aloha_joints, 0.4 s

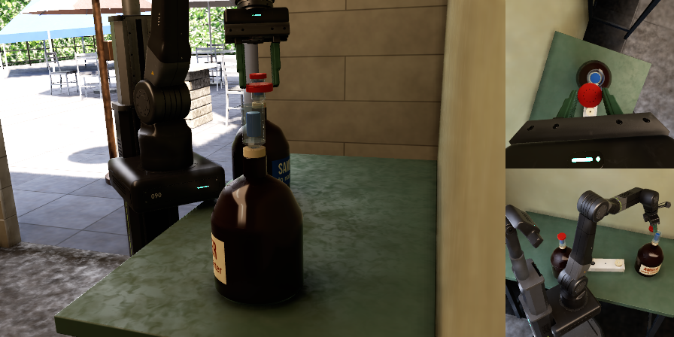R joints -12 23 79 -12 64 -140, 597 12 1116, 28 -12 -95, -40 -92 0, 46. Torso joints 446. Camera 1381 -406 1204, -86 44 -27, 46 89 -4
[-0.218, 0.410, 1.371, -0.206, 1.111, -2.448, 0.42, 0.446]

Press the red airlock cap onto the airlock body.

[-0.164, 0.462, 1.316, -0.208, 1.105, -2.467, 0.33, 0.446]
